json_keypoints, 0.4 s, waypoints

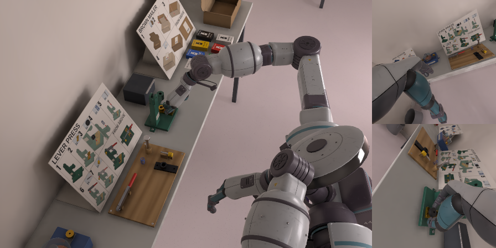R 651 -571 36, 34 -26 -90, 60 80 0, 18, tips 22 31 153, 23 83 155, 9 55 80. L 391 88 346, 0 0 -100, -100 0 0, 119, tips 21 14 152, 30 -130 154, 6 -130 154. Base. Camera 497 734 1460, 4 -65 -76, -100 -6 -1
{"right": {"points": [610.6, -539.7, 144.7, 640.1, -585.8, 36.3, 662.6, -555.8, 36.2], "thumb": [22.0, 31.0, 153.0], "index": [23.1, 82.9, 154.5], "middle": [9.0, 54.9, 80.3]}, "left": {"points": [391.1, 87.8, 466.1, 321.6, 87.7, 346.1, 460.6, 87.7, 346.1], "thumb": [21.5, 13.6, 151.9], "index": [29.9, -129.6, 153.6], "middle": [5.8, -130.2, 154.5]}, "base": [0.0, 0.0, 0.000]}

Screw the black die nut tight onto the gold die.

{"right": {"points": [615.8, -562.7, 144.6, 661.9, -592.7, 36.4, 670.8, -557.3, 36.5], "thumb": [21.0, 31.6, 153.0], "index": [23.1, 82.8, 154.5], "middle": [9.0, 53.4, 90.4]}, "left": {"points": [391.3, 87.7, 466.0, 321.8, 87.6, 346.1, 460.8, 87.7, 346.0]}, "base": [0.1, 0.0, 0.000]}
